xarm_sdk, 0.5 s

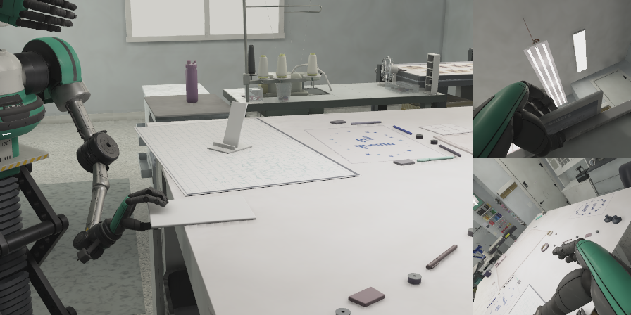R 472 -137 1416, 18 95 -26, 98 -20 -8, 96, tips 15 -12 123, 21 106 124, 4 106 125, -13 107 122, -28 104 102. L 574 44 929, 90 43 -1, -1 -1 -100, 33, tips 15 -23 124, 21 -71 125, 4 -71 126, -13 -72 122, -28 -74 109. Camera 1470 -989 1446, -53 81 -27, 84 55 -1
right.set_servo_cartesian([472.3, -137.3, 1416.0, -164.1, -74.1, 62.9])
right.set_gripper_position(850)
right.move_thumb(15.0, -12.1, 123.0)
right.move_index(21.1, 105.7, 124.2)
right.move_middle(4.0, 106.3, 125.3)
right.move_ring(-12.5, 106.7, 121.6)
right.move_little(-28.1, 104.4, 102.2)
left.set_servo_cartesian([573.9, 44.2, 928.6, -90.7, 0.0, -64.3])
left.set_gripper_position(296)
left.move_thumb(15.2, -22.7, 124.3)
left.move_index(20.9, -71.3, 125.4)
left.move_middle(3.9, -70.9, 125.5)
left.move_ring(-12.6, -71.8, 121.6)
left.move_little(-27.8, -73.7, 109.3)

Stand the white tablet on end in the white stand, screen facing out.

right.set_servo_cartesian([472.4, -137.1, 1415.9, -164.1, -74.1, 62.9])
right.move_thumb(14.9, -12.0, 123.1)
right.move_index(21.1, 105.6, 124.3)
right.move_ring(-12.6, 106.7, 121.6)
left.set_servo_cartesian([573.7, 44.3, 928.5, -90.8, 0.0, -64.3])
left.set_gripper_position(138)
left.move_thumb(15.4, -31.1, 124.3)
left.move_index(20.9, -61.6, 125.4)
left.move_middle(4.0, -59.3, 125.6)
left.move_ring(-12.6, -62.1, 121.6)
left.move_little(-28.0, -63.9, 109.3)
